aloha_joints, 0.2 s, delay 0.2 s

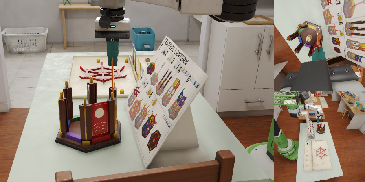R joints -80 78 91 114 -79 -94 64, 687 149 247, 0 0 -100, -99 13 0, 3. Torso joints 512. Base. Camera 768 1096 557, -15 -91 -39, -99 15 2
[-1.404, 1.369, 1.591, 1.988, -1.378, -1.634, 1.124, 0.03, 0.512, 0.000, 0.000, 0.000]

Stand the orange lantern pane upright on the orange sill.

[-1.405, 1.352, 1.612, 1.986, -1.354, -1.622, 1.124, 0.00, 0.512, 0.000, 0.000, 0.000]
